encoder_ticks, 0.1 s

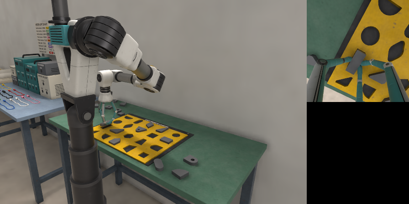R joints 58 -11 -92 79 -122 87 -4, 287 265 34, 0 2 -100, 10 -99 -2, 22, tips 0 -26 199, 7 11 196, -7 11 195. Torso joints 515. Base. Camera -358 -816 572, 66 68 -31, 72 -69 0
2702,1920,997,2947,658,3038,1999,22,0,-26,199,7,11,196,-7,11,195,515,0,0,2048

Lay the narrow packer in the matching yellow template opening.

2697,1922,995,2944,657,3030,1995,7,0,-7,193,1,-1,191,0,-1,191,516,0,0,2048
